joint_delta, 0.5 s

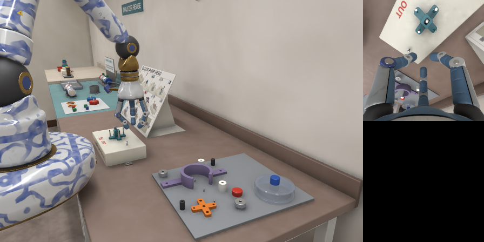R joints -60 27 -36 123 26 38 -7, 387 181 114, 0 0 -100, 98 21 0, 33, tips 0 -24 147, 21 12 147, -21 12 146. Torso joints 574. Base. Camera 135 -679 411, 43 85 -31, 89 -46 -2

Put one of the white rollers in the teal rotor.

R703573514428543515353501t500500500i500500500m500500500 T501 B500500500
